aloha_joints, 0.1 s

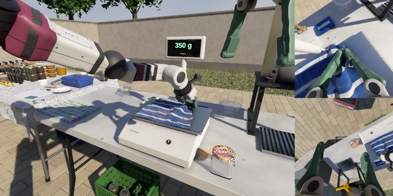R joints 105 -3 13 -158 109 -151, 521 71 387, 0 0 -100, 0 100 0, 100. L joints 47 37 27 -155 43 8, 650 458 123, 57 29 -77, 45 -89 -1, 2. Torso joints 764. Camera 279 -155 415, 23 91 -35, 97 -26 -2
[0.828, 0.653, 0.476, -2.708, 0.755, 0.139, 0.02, 1.827, -0.059, 0.219, -2.750, 1.897, -2.637, 1.00, 0.764]

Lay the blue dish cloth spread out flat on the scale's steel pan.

[0.835, 0.653, 0.456, -2.705, 0.752, 0.129, 0.36, 1.860, -0.058, 0.147, -2.743, 1.859, -2.653, 1.00, 0.764]
